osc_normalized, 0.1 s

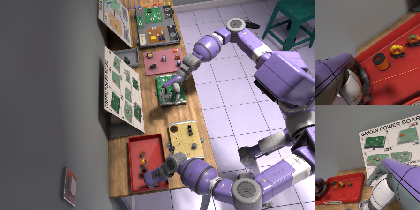R 558 -209 166, 13 75 -64, 98 -18 0, 25, tips 15 19 124, 15 74 125, 6 43 74, -10 40 66. L 683 121 21, 0 3 -100, -100 -7 0, 0, tips 17 -42 106, 20 -51 108, 6 -45 63, -10 -43 56. Base. Camera 625 542 1197, 0 -59 -81, -99 12 -8

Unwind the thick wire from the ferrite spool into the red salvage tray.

[0.000, 0.000, 0.000, 0.000, 0.000, 0.000, 0.48, 0.000, 0.000, 0.000, 0.000, 0.000, 0.000, 0.000, 0.000, 0.000, 0.000, 0.000, 0.000, 0.000, 0.000, 0.000, 0.000, 0.000, 0.000, 0.99, 0.000, 0.000, 0.000, 0.000, 0.000, 0.000, 0.000, 0.000, 0.000, 0.000, 0.000, 0.000, 0.000, 0.000, 0.000]
